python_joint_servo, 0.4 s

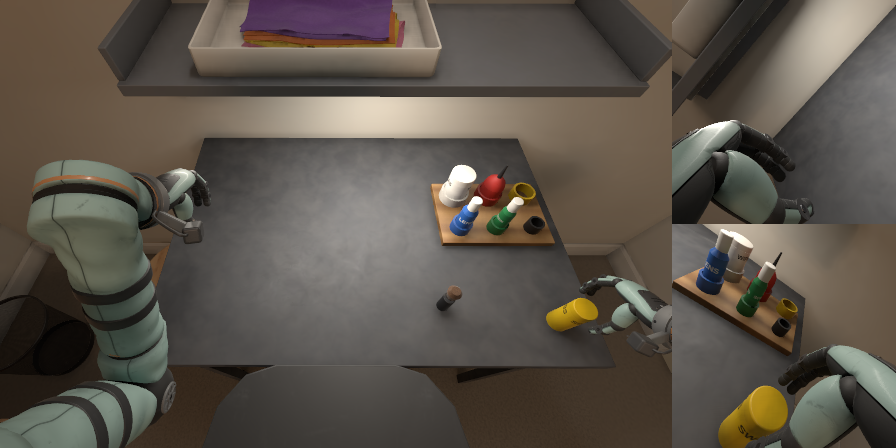R joints 67 114 -124 131 -17 -30 144, 279 -443 92, 4 15 -99, 97 -25 0, 58, tips 13 4 105, 18 74 105, 4 74 105. L joints 20 8 0 144 70 -154 75, 395 213 220, 7 0 -100, -100 1 -7, 29, tips 13 -19 104, 18 -60 105, 3 -60 105. Torso joints 252. Base. Head 0 52. Camera 124 -2 624, 52 0 -85, 0 -100 0
right.servo_j([1.176, 1.987, -2.165, 2.278, -0.304, -0.528, 2.508])
right.gripper.move(0.058)
right.move_thumb(0.013, 0.004, 0.105)
right.move_index(0.018, 0.074, 0.105)
right.move_middle(0.004, 0.074, 0.105)
left.servo_j([0.344, 0.136, 0.000, 2.509, 1.216, -2.693, 1.314])
left.gripper.move(0.029)
left.move_thumb(0.013, -0.019, 0.104)
left.move_index(0.018, -0.060, 0.105)
left.move_middle(0.003, -0.060, 0.105)
torso.move(0.252)
base.move(0.000, 0.000, 0.000)
head.move(0.000, 0.902)

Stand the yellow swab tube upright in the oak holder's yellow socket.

right.servo_j([1.133, 1.872, -2.192, 2.226, -0.392, -0.624, 2.672])
right.move_thumb(0.013, 0.004, 0.104)
right.move_middle(0.004, 0.075, 0.105)
left.servo_j([0.344, 0.136, 0.000, 2.510, 1.216, -2.694, 1.314])
